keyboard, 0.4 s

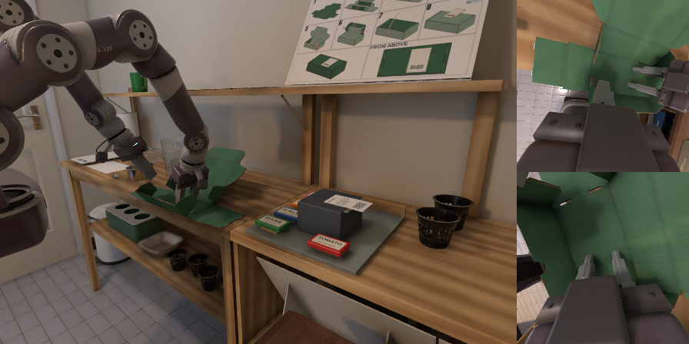R -228 314 836, -28 90 32, 75 0 66, 35. L -343 244 882, 44 87 22, 75 -23 -62, 0. Base. Camera 1134, -1 27 96, 100 3 0

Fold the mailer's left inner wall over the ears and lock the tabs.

L> a33 w8 i6 q1 l1
